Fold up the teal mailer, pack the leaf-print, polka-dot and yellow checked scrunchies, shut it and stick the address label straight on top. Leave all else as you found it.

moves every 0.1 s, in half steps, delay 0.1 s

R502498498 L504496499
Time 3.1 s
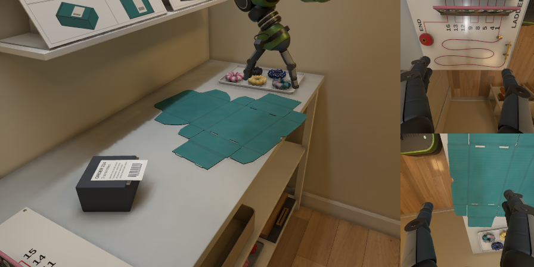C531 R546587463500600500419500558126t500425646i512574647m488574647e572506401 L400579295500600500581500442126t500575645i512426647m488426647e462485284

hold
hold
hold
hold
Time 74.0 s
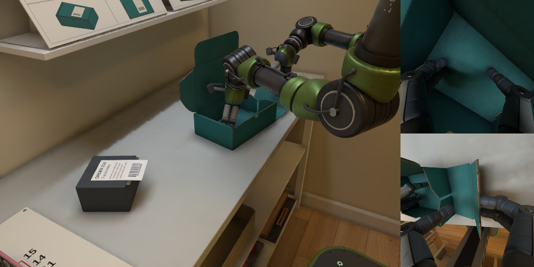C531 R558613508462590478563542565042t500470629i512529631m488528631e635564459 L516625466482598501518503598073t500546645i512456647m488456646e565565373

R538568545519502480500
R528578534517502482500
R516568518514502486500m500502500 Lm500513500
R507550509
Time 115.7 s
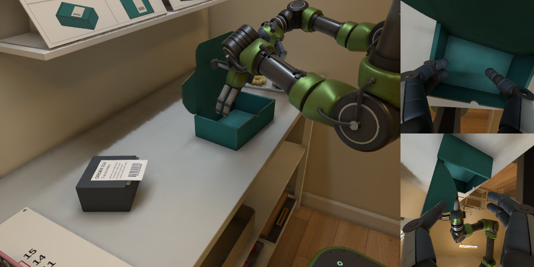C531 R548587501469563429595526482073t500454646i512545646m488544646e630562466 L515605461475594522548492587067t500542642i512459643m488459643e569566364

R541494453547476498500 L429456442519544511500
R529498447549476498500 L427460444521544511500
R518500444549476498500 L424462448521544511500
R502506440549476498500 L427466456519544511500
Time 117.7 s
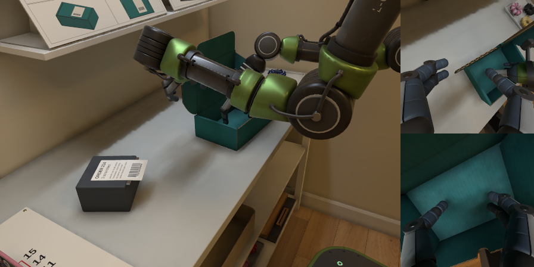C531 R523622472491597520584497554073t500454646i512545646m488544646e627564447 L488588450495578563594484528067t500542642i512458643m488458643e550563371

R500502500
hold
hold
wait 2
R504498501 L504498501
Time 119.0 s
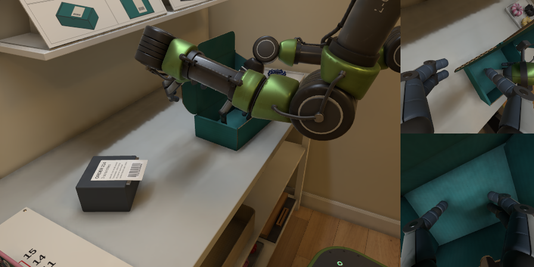C531 R523623472491597521584496554073t500454646i512545646m488544646e627564447 L488588449493578563594483531067t500542642i512458643m488458643e551563371

R496522497500490502500 L487498506
R494526497500488502500 L484498514
R496520497 L482498516
L485498518
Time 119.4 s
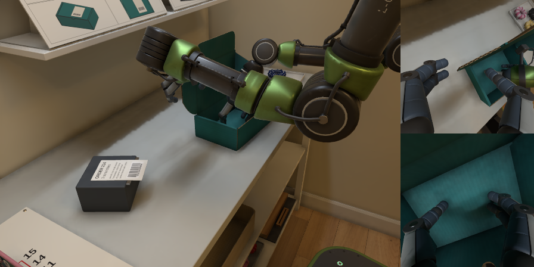C531 R522625472489597521581497558072t500456645i512545646m488545646e626564448 L487588449491578562592483534067t500542642i512458643m488458643e551563370

R502518498500498498500 L498500528
Rt500496500m500498501 L515500536500498500500t500496495i500504495m500504495
L527500542500492500500t500493499i500506499m500506499
Rt500495500m500497501 L529500538500486500500t500498496i500503496m500503496
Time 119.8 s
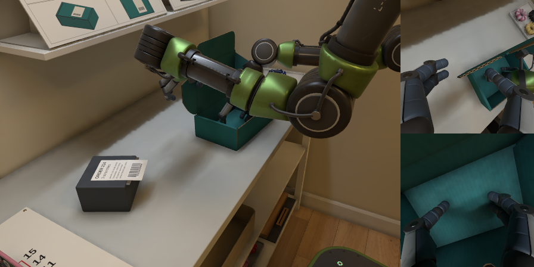C531 R521625472488597520580497559071t500458645i512545646m488546646e625563448 L486588453491578562592483535065t500542642i512459642m488459642e549563372

Rt500494501 L525502527498472500500t500493498i500505499m500505499
Rt500494501m500496502 L516504518498462498500t500485495i500511497m500511497
Rt500493501 L513502508499452496500t500499500i500501500m500501500
Rm500496502 L512500500499450492500t500506499i500496499m500496499
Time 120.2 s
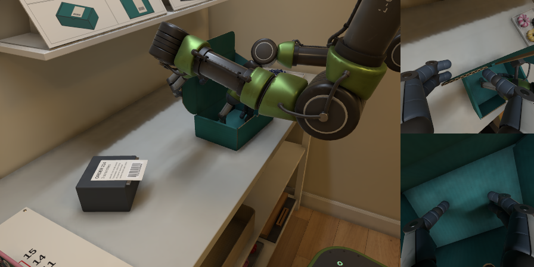C531 R521625472488597520580497559071t500457645i512545646m488546646e625564448 L489588458484578560588484545050t500533638i512466639m488466639e554564371

Rt500493501 L515498494497448490500t500511500m500493499
Rt500492500m500496501 L515496492496448485500t500509499m500494498
Rm500496501 L515494492495450479500t500506500
Rt500492500 L513494494496454473500m500497499
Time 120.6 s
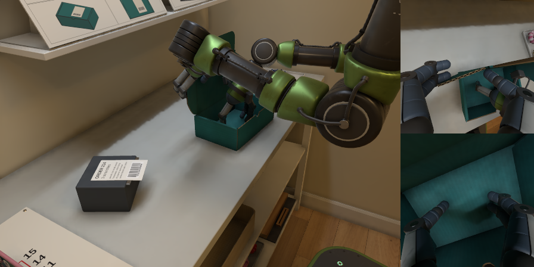C531 R522625472489597521580497559071t500457646i512545646m488545647e625563448 L491588457473580553572481566059t500539637i512463638m488463638e562565367

L513492496496458467500
L515492496497460465500t500501499m500500499
Rt500493500m500496501 L515492496501462462500t500500499
Rt500493501 L512492498505464460500t500499499m500502499
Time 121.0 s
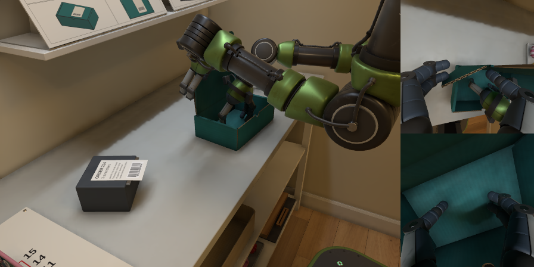C531 R522625472489597521580497559073t500455645i512545646m488545647e625563448 L493587456474586545552473581064t500542637i512462638m488460638e564566366

L512492498510468457500m500503500
Rt500493501 L510492499512472457500t500498500i500501499m500504499
L508492497520484458500t500498500
Rm500495501 L505490495525496461500t500498500m500504499
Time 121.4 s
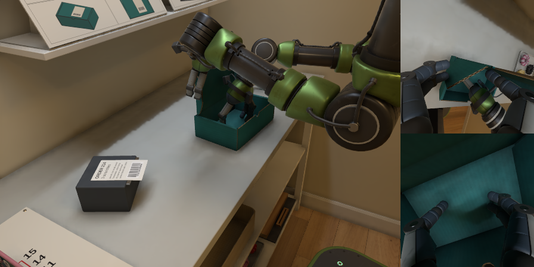C531 R522625472488597520580497559073t500455646i512545646m488545647e625564448 L495586456485589544530462587062t500540636i512463638m488460638e565566366

L503490492533508464500t500498500m500504499
L501488492537514467500t500499500m500505499
Rt500492500 L499490490538518469500
L499490492540518469500m500505500
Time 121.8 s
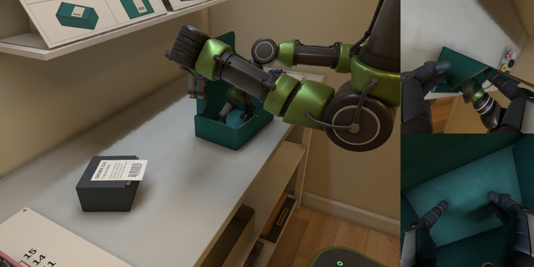C531 R522625472488597520580497560073t500455646i512545646m488545647e625564448 L496585455503582556521444580059t500538636i512463637m488461637e563566366

L499492492540518469500
Rt500493499 L499492492541518467500t500496495i500503495m500503499
L501494494539518467500t500495499i500503499m500505499
L499494494537516465500t500495499i500503500
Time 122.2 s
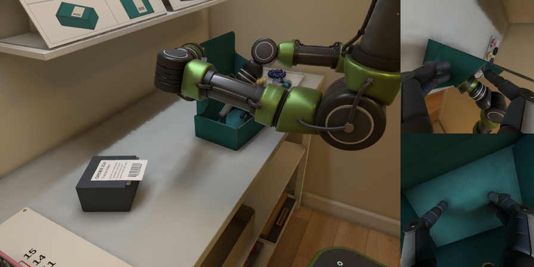C531 R522625472488597520580497559074t500454646i512545646m488545647e625564448 L497583454522567571517426565057t500538635i512464637m488463637e559565366

Rt500502500i500497500m500496500 L497496496531510462500t500495499i500503500m500506497
Rt500508500i500494500m500493500 L492500497526504457500i500503499
Rt500512500i500491500m500491500 L490502499522500453500t500496498i500503498m500505497
Rt500510500i500495500m500491500 L490504499521498450500i500503499m500504499
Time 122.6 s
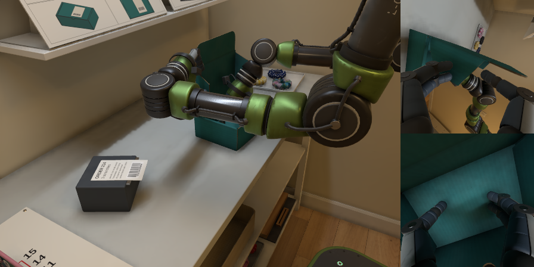C531 R521625471489597521580497559074t500453645i512543646m488546646e625563448 L497582454538548579505413550047t500531633i512468635m488467635e554564368

Rt500507500i500499500m500492500 L490504499519496450500t500497498i500503498m500504498
Rt500503500i500503500m500494500 L492506499517496450500
Rt500501501m500495501 L492506501509496451500t500500499i500500499m500501499
Rt500500501i500504501m500496501 L492506503500496454500t500505501i500496500m500497501
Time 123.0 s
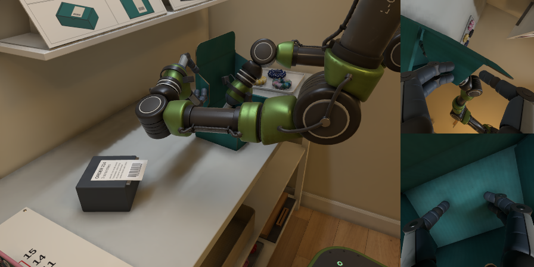C531 R521625471488597521580497560067t500458645i512538646m488546646e625563448 L495583453547528584481411540040t500528631i512471633m488470633e550563369

Rm500497501 L493508505488496456500t500507502i500494501m500495502
Rt500499501 L493508507476496456500t500507502m500495502
Ri500501500 L493510509469496458500t500504501m500495502
Rm500498501 L495510509465496459500
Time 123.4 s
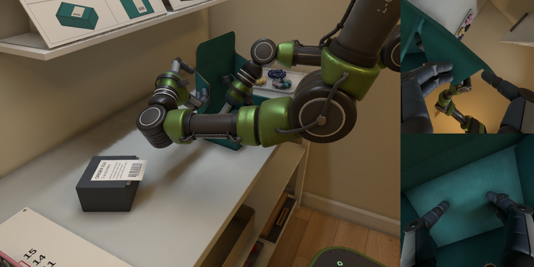C531 R521625471488597520580497560069t500457645i512542647m488545646e625563448 L494583454551519584459419543049t500534633i512467634m488468633e549563369

Ri500501500 L495510509465496459500m500496501
Rt500498500 L495510509465498461500t500499500i500501500m500499500
L497508510464504469500t500500499i500500499
L498508512464514479500
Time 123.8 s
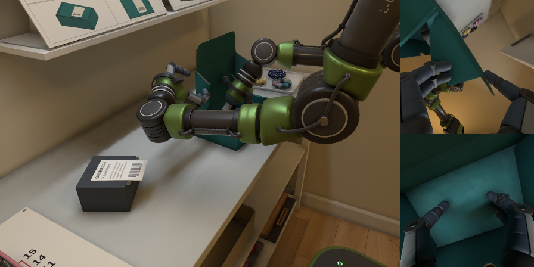C531 R521625471488597520580497560070t500457645i512543647m488545646e625564448 L493585455555522581443439555053t500535633i512466634m488465634e550563369

L504506513463524489500
L506506513464534495500m500501500
L510506513466538499500
L510506513466542499500t500499500i500501500m500502500
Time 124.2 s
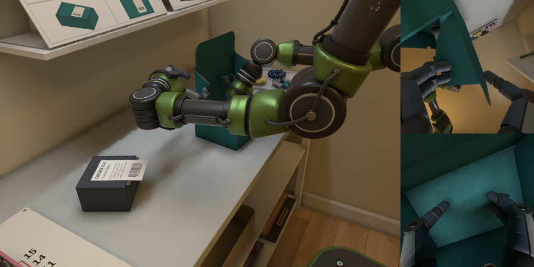C531 R521625471488597521580497560070t500457645i512543647m488545646e625563448 L493587456564531570445456571053t500535632i512466633m488465633e545561372

L512506514466542501500t500499499i500501499m500502499
L514506516468538500500t500496497i500504497m500504497
L521506521474516495500t500494498i500504499m500505499
L531506528485492488500t500488496i500509498m500509498
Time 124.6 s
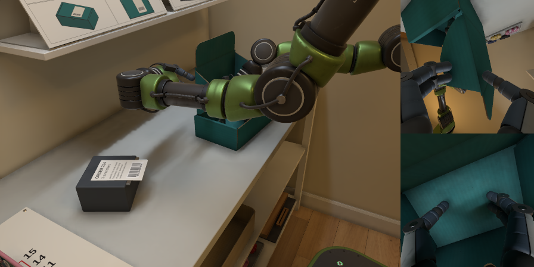C531 R521625471488597521580497560070t500457645i512543647m488545646e625564448 L495588458577541548462470587050t500534631i512467632m488467632e535557378

L536506533494474485500t500482491i500513495m500514495
L537504537500468486500t500480488i500516493m500518493
L531504536501474490500t500489494i500510496m500513495
L524504533501480492500t500495501i500507499m500511498
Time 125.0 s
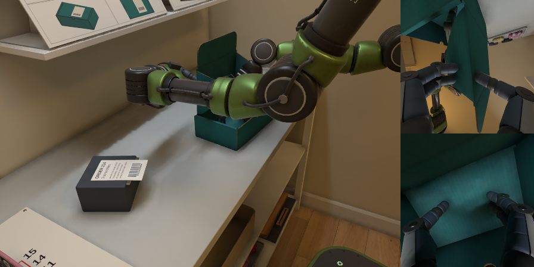C531 R521625471488597521580497560070t500457645i512543647m488545646e625564448 L499589462577540550455478587023t500518623i512479627m488476628e539558378

L516502528503484496500t500499505i500507500m500507500
L511502524503486496500t500498504i500508499m500505501
L507502521504486499500t500497502i500507499m500503501
L506502517504486499500t500496501i500507499m500504500
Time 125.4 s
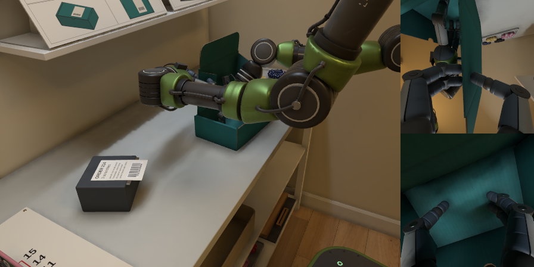C531 R521625471488597521580497560070t500457645i512543647m488545646e625564448 L501589466573537557446479582010t500513624i512485627m488487627e544560377

L504502517504488499500t500494498i500508498m500506498
L502502514502490498500i500508497
L504504517502492498500t500492497i500512495m500507497
L504504517i500513495m500507498
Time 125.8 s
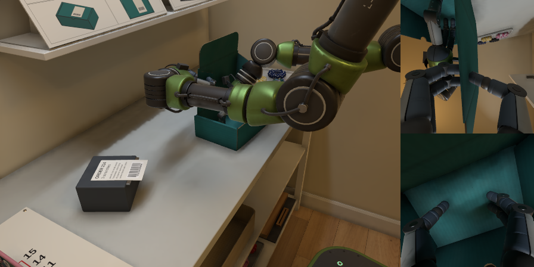C531 R521625471488597521580497560070t500457645i512543647m488545646e625563448 L501589468570535562441479578004t500510624i512487627m488491626e546561376

L506504515502496500500t500492497i500513494m500507497
L505504511i500513494m500508497
Lt500493498m500507497
Li500512494m500506497
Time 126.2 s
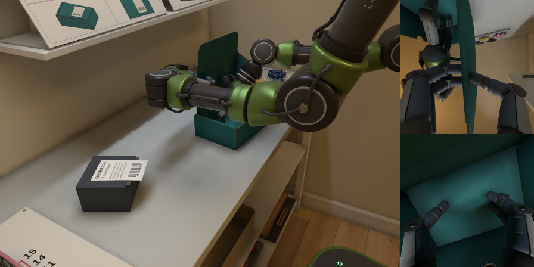C531 R521625472488597521580497560071t500457645i512543647m488546646e625563448 L501589469568534564439479576003t500510625i512487627m488491627e546561376

Lt500494499i500512495
Lt500495499i500511495m500505498
Lt500496500
L507506511500498500500t500497500i500510495m500504498
L506506513t500497501
Lt500498501
L506506513
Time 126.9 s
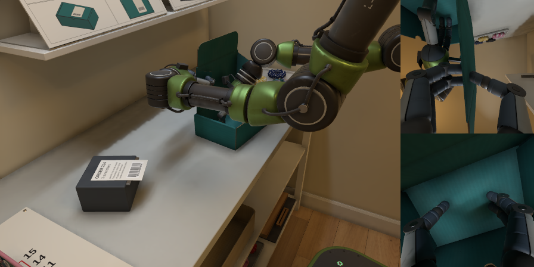C531 R521625472488597521580497559070t500458645i512543647m488547646e625563448 L501589470568534565438479576004t500510626i512487628m488491627e546561376

L507506511502498500500t500498501i500509495m500503498
L507506509t500499501i500507497m500502499
Lt500499500i500503499m500501500
Lt500501499i500499500m500499500
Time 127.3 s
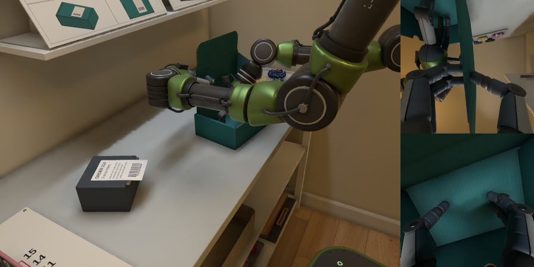C531 R521625472488597521580497560070t500457645i512543647m488547646e625563448 L500589471567534566437479575005t500511627i512487627m488491627e546561376

Lt500502499i500498500m500498500
Lt500503500i500497500m500496500
Lt500504500i500496500m500495500
Lt500515502i500486502m500484502
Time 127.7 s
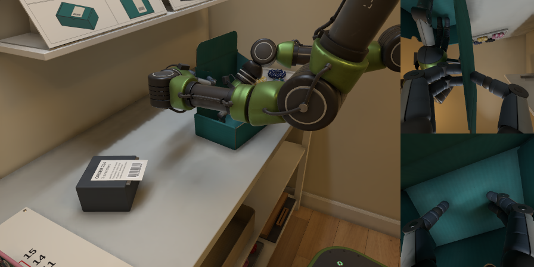C531 R521625472488597521580497560071t500457645i512543647m488546646e625564448 L501590472567534566437479575010t500513627i512485628m488489627e547561376

Lt500524502i500477506m500478503
Lt500524502i500476506m500483503
L500500500t500511502i500486504m500489502
Lt500501501i500500498m500494501
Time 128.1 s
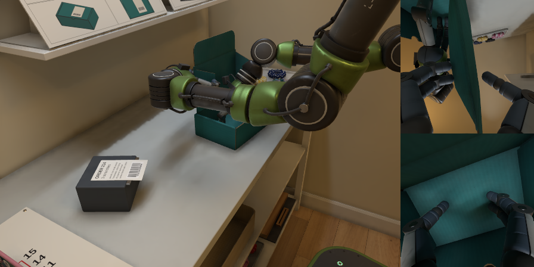C531 R521625472488597521580497560071t500457645i512543647m488546646e625564448 L501590472567534566437479575053t500536629i512463633m488469630e547561376

Lt500497501i500506498
Lt500497500i500506498m500497501
L501500496498500500500m500499501
L499498490t500499500i500503499m500502500
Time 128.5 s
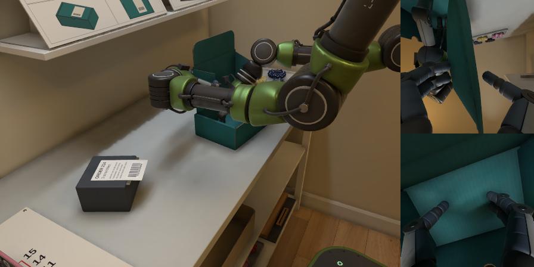C531 R521625472488597521580497560071t500457645i512543647m488546646e625563448 L501590471567534566437479575052t500534630i512465632m488465631e547561376

L498498486i500503499
L496498485498500498500m500503500
L496498485
L496498485i500502500m500501500
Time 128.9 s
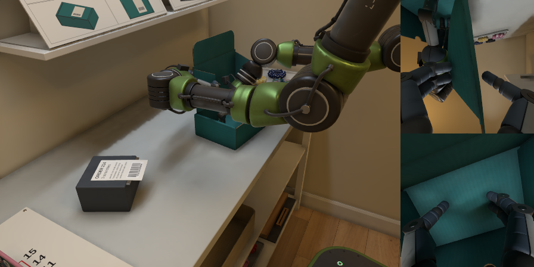C531 R521625472488597521580497560071t500457645i512543647m488546646e625563448 L501590469567534565437480575049t500533630i512467631m488467631e547562375

L496498485498500500500i500501500
L498498484i500499500
L498496484498500498500i500499500
L496496483498500498500
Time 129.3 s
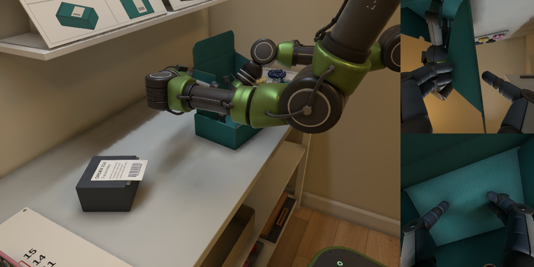C531 R521625472488597521580497560071t500457645i512543647m488546646e625563448 L500590467568534565437481575049t500533630i512468631m488467631e547562375

L496498485m500501500
L496498485498500498500
L498498486
R506516497 L496498483496502497500t500501501i500499501m500500501
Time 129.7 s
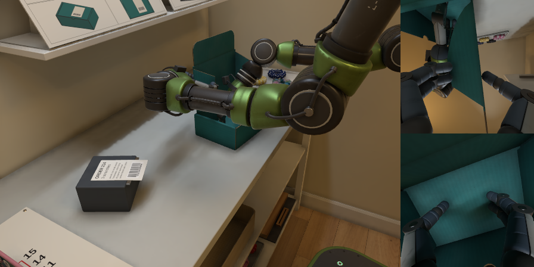C531 R521625472488597521580497560071t500457645i512543647m488546646e625563448 L499589465568534565437482575049t500533630i512468631m488467631e547562374

R506506497t500497501i500502500m500498501 L487498474
R506494497t500495501i500504500m500500501 L476498465498506500500
R506482497t500494501i500505500m500502501 L462498453498508500500
R508468499t500494500 L453498445497512504500t500504506i500496506m500496506
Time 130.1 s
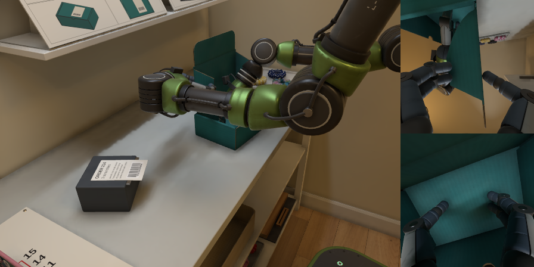C531 R521625472489597520580497560073t500455646i512545647m488546647e625564448 L497589461569534563438484577050t500534631i512467632m488467632e547562373

R527438506504504501500t500496500i500503500m500503500 L459502446498516516500t500509514i500489515m500488514
R552412515506508501500 L472508454498520530500t500517513i500481513m500481513
R579394529508512501500 L485512462499524540500t500523509i500478509m500478509
R593392543508514501500 L490514468500524544500i500484503m500484503
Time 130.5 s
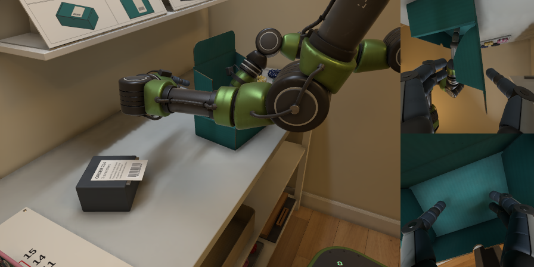C531 R525616473489597522581496558082t500450646i512548647m488549647e628564447 L491590453571541557446480582077t500547644i512452645m488452645e541560373

R605408562508516501500 L492514471500526546500i500490501
R610428581506516501500 L492516471500526548500m500496500
R612452598506518501500 L494516473500526548500t500502500
R610472612504518501500 L496516473502526549500
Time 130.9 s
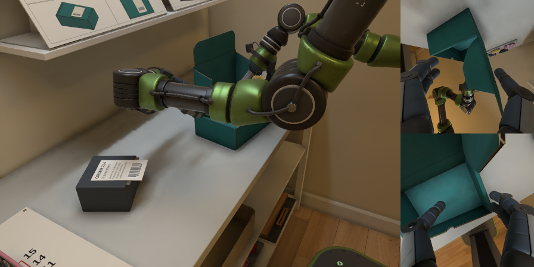C531 R541602482490596527586495551082t500450646i512548647m488549647e639566445 L489593448566558548464468588104t500561645i512440647m488440647e539559374

R603486621504518503500 L499516474502526547500
R594496630504518503500 L499516476502526547500
R583502636503518504500 L501516476502526547500
R574506643503518504500 L501516478502526549500
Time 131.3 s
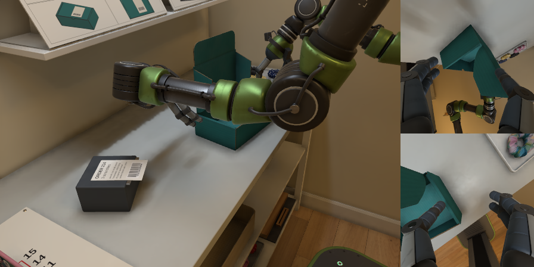C531 R556600500491595529590496543082t500450646i512548647m488549647e645566443 L488596444556572541485461591105t500562645i512440647m488440647e540560373

R567508646503518504500 L503516478502526547500
R563510650503518504500 L505516478502528547500
R559510649503520504500 L507516481502528547500
R555510651503520504500 L507516481502528547500
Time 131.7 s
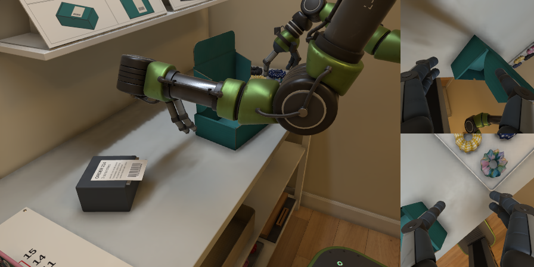C531 R566601523491595531594498534082t500450646i512548647m488549647e643566446 L488599441541584535508459591105t500562645i512440647m488440647e543561372

R553510646503520504500 L507518481502526547500
R548510638503518504500 L509518481502526547500
R537508600 L508518483504528547500
R523504557 L510518485504528547500
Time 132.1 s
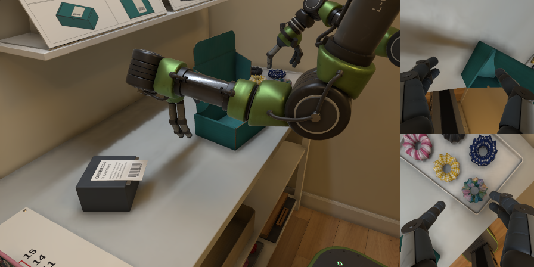C531 R574603545492594532597500525082t500450646i512548647m488549647e638565456 L489602438524592531530463588105t500562645i512440647m488440647e548562371

L510518487504528545500
R503498504502502500500 L512518487502528545500
L513518490502528545500
L513516494502526545500
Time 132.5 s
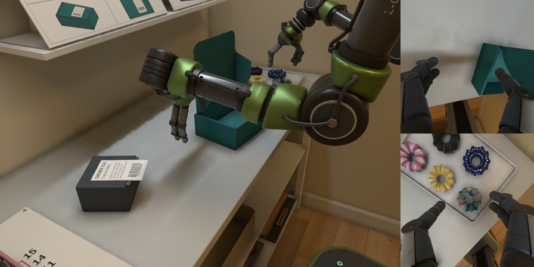C531 R576603550492594533597500523082t500450646i512548647m488549647e637564459 L489605436506595531551471581105t500562645i512440647m488440647e554564368

L512512498502520533500
hold
L504502499501506508500
hold
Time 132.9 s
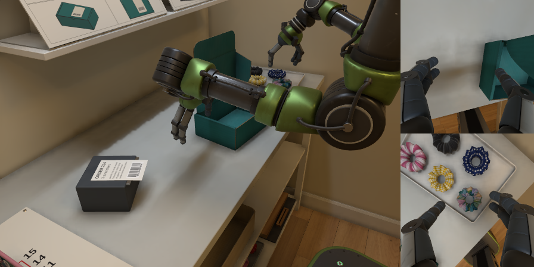C531 R576603550492594533597500522082t500450646i512548647m488549647e637564459 L491607436493595532563480575105t500562645i512440647m488440647e560565366

hold
hold
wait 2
R506534499500488500500
R510566499500476500500
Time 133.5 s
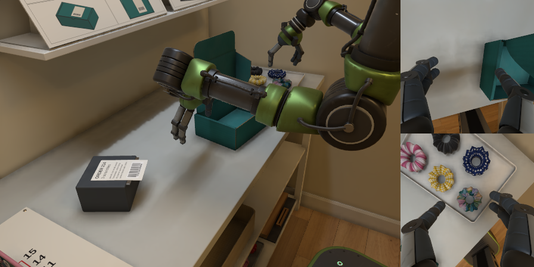C531 R576603550492594533597500523082t500450646i512548647m488549647e637564459 L491607436493594532564480574105t500562645i512440647m488440647e560565366

R512592500500474500500 L500500500
R510594501500478500500
R506582499
R502566498t500504500i500497500m500496500
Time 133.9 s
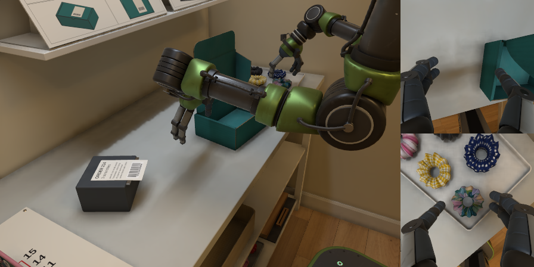C531 R577616550488594532594500534082t500450646i512548647m488549647e637564460 L491607436493594532564480574105t500562645i512440647m488440647e560565366

R500544498t500511492i500489491m500488491
R500528498t500511491
Rt500512488i500488485m500489488
Rt500501503i500489489m500500504
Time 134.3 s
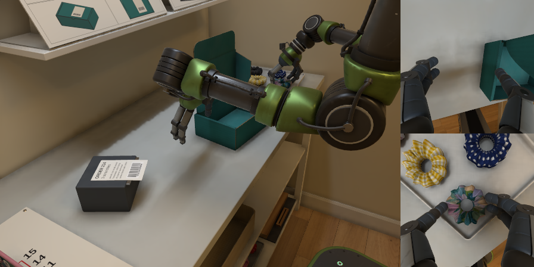C531 R577623550488594532593500536067t500456639i512538640m488542640e637564460 L491607436493594532564480574105t500562645i512440647m488440647e560565366

R502502498t500504503i500500501m500495501
Rt500509501i500500505m500493501
R504506499t500508498i500502506m500491497
R502508498i500498501m500493498
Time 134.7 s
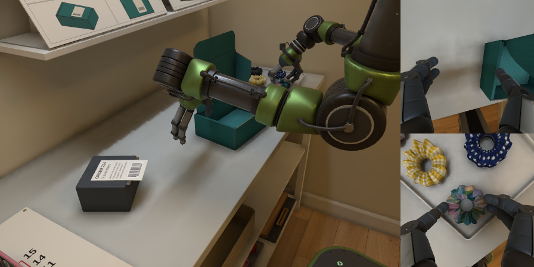C531 R577623550487594532593500536064t500458640i512537638m488542641e637564460 L491607436493594532564480574105t500562645i512440647m488440647e560565366

Ri500496500
Ri500496499
hold
hold
R502480498
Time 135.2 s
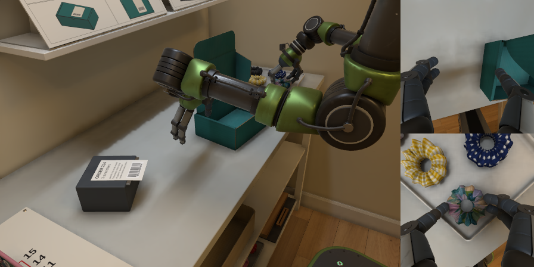C531 R577624550487594532593500536062t500459639i512536638m488541640e637564460 L491607436493594532564480574105t500562645i512440647m488440647e560565366

R502458498
R502436498
R499428492500498500500t500504499i500499500m500495499
R484436455500488500500t500503499
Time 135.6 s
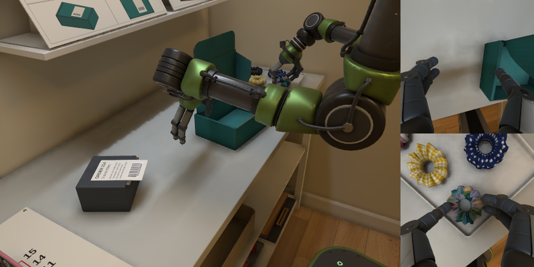C531 R577620550488594532593500536054t500464638i512533638m488536639e638564460 L491607436493594532564480574105t500562645i512440647m488440647e560565366

R465450415502478502500t500503499m500497499
R450462378502470502500t500503492i500497493m500496492
R444470361502466502500t500507492i500492493m500492492
R441472355502462502500m500493493
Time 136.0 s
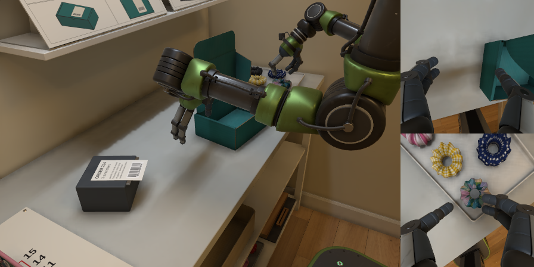C531 R573611541485594532590500543048t500467636i512532637m488532637e639565455 L491607436493594532564480574105t500562645i512440647m488440647e560565366

R441474355502462502500t500507497i500492497m500492497
R442476361502462502500t500506499i500494499m500494499
R459484400502472502500t500501500i500499500m500499500
R478490441t500504498i500497499m500498499
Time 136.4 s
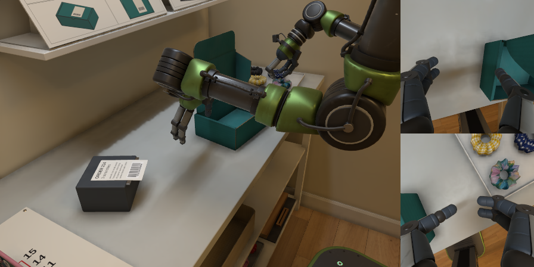C531 R563607519478593529580500560031t500475630i512523631m488524630e643566446 L491607436493594532564480574105t500562645i512440647m488440647e560565366

Rt500501500i500499500m500499500
Rt500504498i500497499m500497499
Rt500505498i500496499m500496499
Rt500500501i500500501m500500501
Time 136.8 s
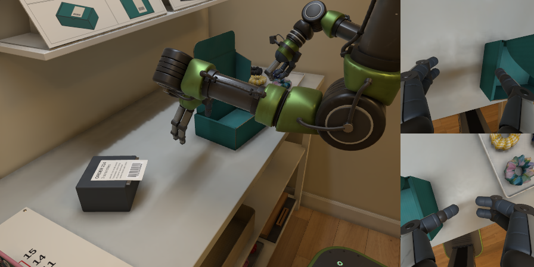C531 R560606512476593528575500566027t500478629i512521630m488522630e644566444 L491607436493594532564480574105t500562645i512440647m488440647e560565366

R503498504500502500500t500491502i500508501m500508501
R510498517500504500500t500481509i500518508m500517508
R514496530500508500500t500478516i500524516m500523516
R519496539500510500500t500478515i500519514m500519514
